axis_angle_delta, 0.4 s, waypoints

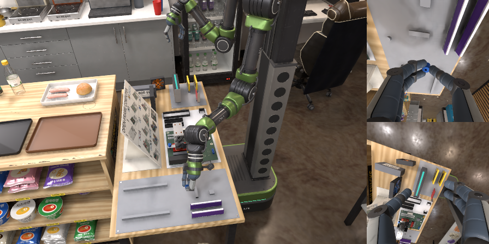R 391 -315 345, 0 0 -100, -91 -41 0, 65, tips 0 -42 145, 12 40 146, -12 40 146. L 435 584 102, 24 1 -97, -5 100 0, 4, tips 0 10 145, 12 -11 146, -12 -11 147. Base. Camera 493 1291 1068, -6 -75 -65, -99 11 -4

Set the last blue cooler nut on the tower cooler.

right position: 0.0 -0.1 0.0; rotation: 0.92 -0.38 0.02 0.1; gripper: 6.5; thumb: 0.0 0.0 0.0; index: 0.0 0.0 0.0; middle: 0.0 0.0 0.0
left position: -5.7 -14.8 2.0; rotation: -0.09 0.06 0.99 3.6; gripper: 0.0; thumb: 0.0 -1.1 -0.5; index: 0.0 0.9 -0.4; middle: 0.0 0.9 -0.4
base: 0.0 0.0 0.0
